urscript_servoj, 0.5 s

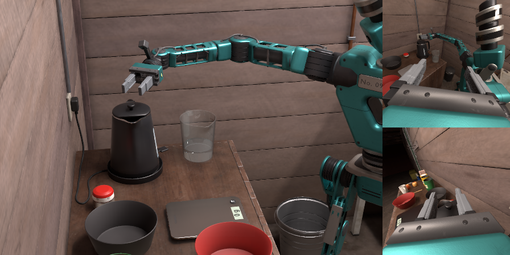R joints 113 96 -111 66 -12 46 -83, 487 -629 284, 95 29 -10, 29 -96 0, 45. L joints 86 41 -21 104 -44 83 -12, 303 109 525, -16 -95 -29, -99 17 -2, 94. Torso joints 206. Camera 1648 487 975, -70 -54 -46, -61 80 -1
servoj([1.9640, 1.6702, -1.9309, 1.1576, -0.2040, 0.8094, -1.4551]) # right
rq_move(134) # right
servoj([1.5049, 0.7083, -0.3719, 1.8067, -0.7735, 1.4475, -0.2052]) # left
rq_move(0) # left
set_torso([0.206])

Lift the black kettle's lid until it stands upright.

servoj([1.9298, 1.6184, -2.0100, 1.1303, -0.0470, 0.7781, -1.5825]) # right
rq_move(148) # right
